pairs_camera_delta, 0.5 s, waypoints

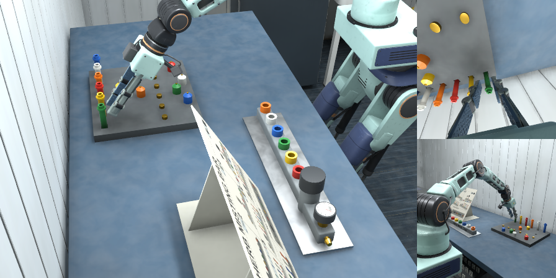R -239 -90 1312, -57 71 41, 21 61 -77, 30. Base. Camera 834, -1 -78 -62

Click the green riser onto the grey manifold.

position x=-22 y=+28 z=+15 rotation rx=-0.5 ry=-0.2 rz=+0.3 | base forward=+0 left=+0 turn_left=+0.0
